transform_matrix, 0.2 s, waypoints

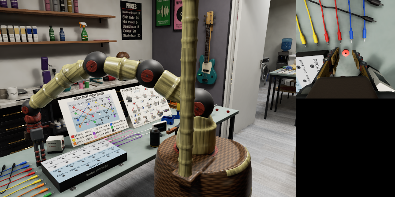R 726 355 34, 0 1 -100, 99 -17 -1, 46. Base. Camera -335 765 629, 61 -74 -27, -77 -63 -1
matrix: 0.172 0.985 -0.005 0.726 0.985 -0.172 0.006 0.355 0.005 -0.006 -1.000 0.034; gripper: 0.046
base: 0.000 0.000 0.000

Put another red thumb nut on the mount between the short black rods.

matrix: 0.171 0.985 -0.003 0.726 0.985 -0.171 0.007 0.355 0.006 -0.004 -1.000 0.029
